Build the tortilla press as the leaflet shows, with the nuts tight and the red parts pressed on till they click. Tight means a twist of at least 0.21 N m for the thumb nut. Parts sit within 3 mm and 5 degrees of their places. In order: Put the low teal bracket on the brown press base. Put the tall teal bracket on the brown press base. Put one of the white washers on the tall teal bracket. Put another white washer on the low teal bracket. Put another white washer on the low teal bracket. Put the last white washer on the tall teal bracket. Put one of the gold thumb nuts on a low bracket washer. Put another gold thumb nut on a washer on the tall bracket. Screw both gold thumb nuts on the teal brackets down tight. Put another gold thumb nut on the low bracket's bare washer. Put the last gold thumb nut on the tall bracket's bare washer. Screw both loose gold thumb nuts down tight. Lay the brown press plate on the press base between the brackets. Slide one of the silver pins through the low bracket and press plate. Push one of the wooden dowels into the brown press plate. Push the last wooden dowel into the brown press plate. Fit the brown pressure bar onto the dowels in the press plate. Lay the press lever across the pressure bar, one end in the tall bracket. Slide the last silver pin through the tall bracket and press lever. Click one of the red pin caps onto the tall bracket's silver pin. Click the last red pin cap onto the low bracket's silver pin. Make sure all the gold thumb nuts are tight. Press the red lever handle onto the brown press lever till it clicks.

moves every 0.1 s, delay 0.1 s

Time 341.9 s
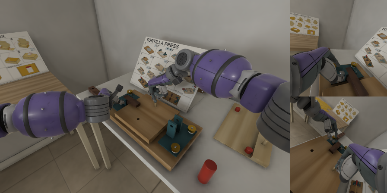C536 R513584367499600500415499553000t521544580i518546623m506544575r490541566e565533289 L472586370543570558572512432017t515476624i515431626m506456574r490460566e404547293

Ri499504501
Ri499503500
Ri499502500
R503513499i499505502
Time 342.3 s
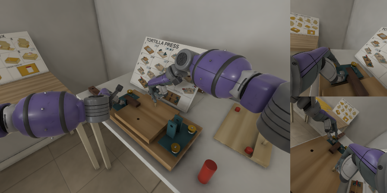C536 R513584367499600500415499553000t521544580i518546623m506544575r490541566e565533289 L472586370543570558572512432017t515476624i515431626m506456574r490460566e404547293

R503514499i500500501
R503515499i499503502
R503516499i500501501
Ri500499500
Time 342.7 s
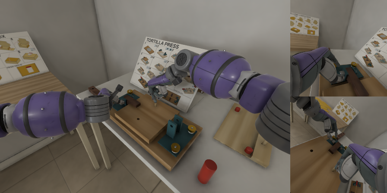C536 R513584367499600501415498553000t521544580i518543622m506544575r490541566e565533289 L472586370543570558572512432017t515476624i515431626m506456574r490460566e404547293

hold
Ri500501500
Ri500500499
R504511498i500501500
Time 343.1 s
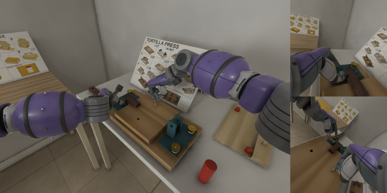C536 R513584367499600501415498553000t521544580i518542622m506544575r490541566e564533289 L472586370543570558572512432017t515476624i515431626m506456574r490460566e404547293

R505503498i499503501
R505494499
R503487500i499502501e502489499
R500483500i499502501
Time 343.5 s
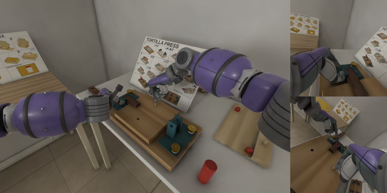C536 R514582366500600500415500553000t521544580i518544623m506544575r490541566e565531289 L472586370543570558572512432017t515476624i515431626m506456574r490460566e403547292

R499485500i499503502
R499492499
R500496500
Ri500501500
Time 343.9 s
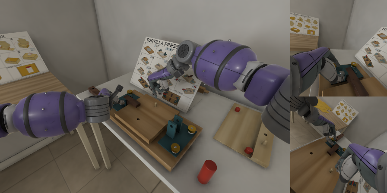C536 R514578366500600500415500553000t521544580i517547624m506544575r490541566e565529289 L472587370543570557572512432017t515476624i515431626m506456574r490460566e404547292

hold
hold
R500500500t500500502i499503501
Rt499498518i498517504
Rt497481538i497537504
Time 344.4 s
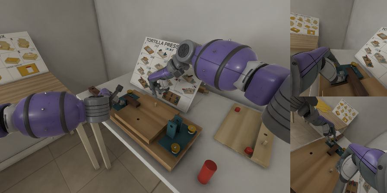C536 R514578366500600500415500553000t521544581i517549624m506544575r490541566e565529289 L472587370543570557572512432017t515476624i515431626m506456574r490460566e404547292

Rt496458541i499549500
Rt496448525i500540496
Ri501523495
Rt498481497
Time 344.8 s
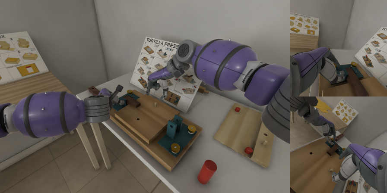C536 R514578366500600500415500553048t517507626i515596627m506544575r490541566e565529289 L472587370543570557572512432017t515476624i515431626m506456574r490460566e404547292

Rt499493498
hold
hold
hold
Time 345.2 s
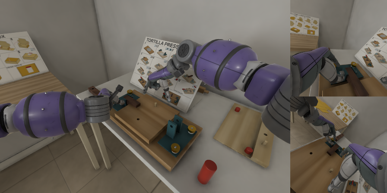C536 R514578366500600500415500553072t515488623i515606624m506544575r490541566e565529289 L472587370543570557572512432017t515476624i515431626m506456574r490460566e404547292

R512501494501500500500t500504501i499491502
R527502488502500499500t500509502i499485502
R541503482504500498500t500512501i500484501
R550504477505500498500t500513500i500489500e557497474
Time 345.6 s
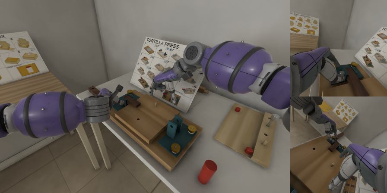C536 R522578363501600502415500553060t515494624i515594626m506544575r490541566e573529287 L472587370543570557572512432017t515476624i515431626m506456574r490460566e404547292

R554504475505500498500t500511500i500490500e555496469
R556505474505500497500t500511500i500488500e550499466
R557505474506500497500t500513500i500489500e547501462
R556505474506500497500t500511500i500489500e541503461
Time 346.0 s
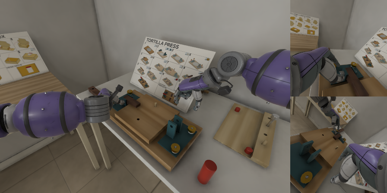C536 R546580353505599511415498553038t515508625i515579626m506544575r490541566e597528274 L472587370543570557572512432017t515476624i515431626m506456574r490460566e404547292

R555504474505500497500t500510500i500489500e535503461
R556504474505500497500t500509500i500494500e532504458
R557506474506500497500t500509500i500495500e529506455
R557504474506500497500t501503499i501493499e524505456
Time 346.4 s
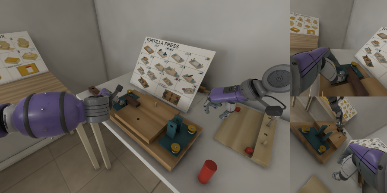C536 R570582342510597521415497553020t515521625i515569626m506544575r490541566e613529256 L472586370543570557572512432017t515476624i515431626m506456574r490460566e404547292

R556504474506500497500t502517496i503479494m500500497r500500498e520504456
R555506475505500497500t500503500i500499500m499500500r500499500e515505460
R554505476505500497500t501510498i501493498m500500499r500500499e512504461
R553505476505500497500t499495502i498511503m500500501r500500501e509504466
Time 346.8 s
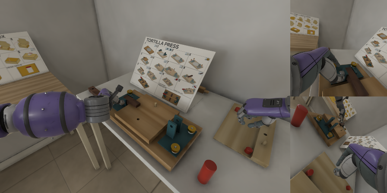C536 R595584331514594530415496553005t516531623i516558624m506544573r490540565e623531237 L472587370543570558572512432017t515476624i515431626m506456574r490460566e404547292

R544504480504500498500e506503473
R531502486m500500501
R516501492501500499500
R506500498
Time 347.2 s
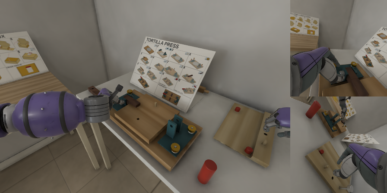C536 R612585324516592535415495553012t515528625i515565626m506544574r490540566e625532225 L472586370543570557572512432017t515476624i515431626m506456574r490460566e404547292

hold
hold
R497508499
R494515498499501500500
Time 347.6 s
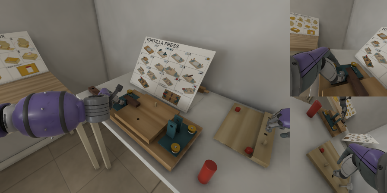C536 R613585323516592535415495552012t515527625i515566626m506544575r490540566e626532224 L472586370543570558572512432017t515476624i515431626m506456574r490460566e404547292

R493517497
R493516498
R496514498
R497512499
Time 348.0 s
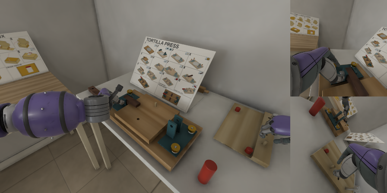C536 R610592322517593534416496553012t515527625i515566626m506544575r490540566e626534224 L472586370543570557572512432017t515476624i515431626m506456574r490460566e404547292

R499510499
R500507500
R500504500
hold
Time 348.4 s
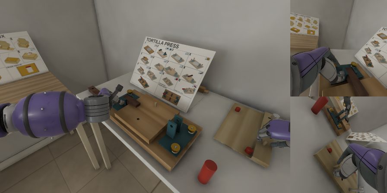C536 R609596322517592534415496553012t515527625i515566626m506544575r490540566e625535224 L472586370543570557572512432017t515476624i515431626m506456574r490460566e404547292

hold
Rt500504500i500496500
Rt500507500i501494500
Ri501494500
Rt500506500i501494500
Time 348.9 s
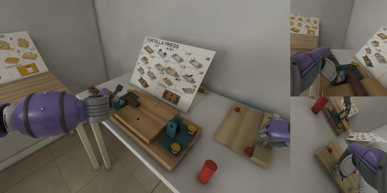C536 R609596322517593534415496553006t515532625i516561626m506544574r490540566e625535224 L472586370543570557572512432017t515476624i515431626m506456574r490460566e404547292

Rt500505500i500494500
Rt500505500i501494500
Rt500502499i500497499
Rt500506497i501493497m500500499r500500499
